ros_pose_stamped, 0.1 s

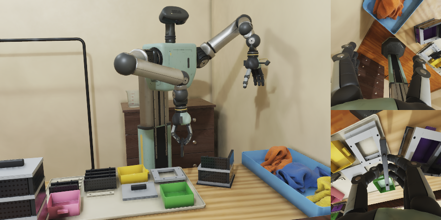R 365 -244 197, 2 2 -100, 75 66 3, 6, tips 0 -13 144, 23 11 146, 0 11 147, -23 11 146. L 482 202 446, 0 0 -100, 0 -100 0, 126, tips 0 76 145, 23 -74 147, 0 -74 147, -23 -74 147. Base. Camera 1373 -1314 607, -71 68 -17, 69 72 -3
right_pose: {position: {x: 0.3654, y: -0.2443, z: 0.1965}, orientation: {x: 0.415, y: 0.910, z: 0.013, w: 0.008}}
right_gripper: {position: 0.0064}
right_thumb: {thumb_x: 0.0000, thumb_y: -0.0133, thumb_z: 0.1441}
right_index: {index_x: 0.0230, index_y: 0.0108, index_z: 0.1462}
right_middle: {middle_x: 0.0000, middle_y: 0.0108, middle_z: 0.1467}
right_ring: {ring_x: -0.0230, ring_y: 0.0110, ring_z: 0.1462}
left_pose: {position: {x: 0.4822, y: 0.2022, z: 0.4457}, orientation: {x: -1.000, y: 0.000, z: 0.001, w: 0.001}}
left_gripper: {position: 0.1261}
left_thumb: {thumb_x: 0.0000, thumb_y: 0.0757, thumb_z: 0.1449}
left_index: {index_x: 0.0230, index_y: -0.0740, index_z: 0.1466}
left_middle: {middle_x: 0.0000, middle_y: -0.0740, middle_z: 0.1466}
left_ring: {ring_x: -0.0230, ring_y: -0.0740, ring_z: 0.1466}
base: {forward: 0.0000, left: 0.0000, turn_left: 0.000}

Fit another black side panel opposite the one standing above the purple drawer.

right_pose: {position: {x: 0.3986, y: -0.2032, z: 0.1875}, orientation: {x: 0.483, y: 0.875, z: 0.017, w: 0.011}}
right_gripper: {position: 0.0000}
right_thumb: {thumb_x: 0.0000, thumb_y: 0.0037, thumb_z: 0.1361}
right_index: {index_x: 0.0230, index_y: 0.0009, index_z: 0.1422}
right_middle: {middle_x: 0.0000, middle_y: 0.0000, middle_z: 0.1425}
right_ring: {ring_x: -0.0230, ring_y: 0.0010, ring_z: 0.1422}
left_pose: {position: {x: 0.4821, y: 0.2029, z: 0.4450}, orientation: {x: -1.000, y: 0.000, z: 0.001, w: 0.000}}
base: {forward: -0.0001, left: -0.0001, turn_left: 0.000}
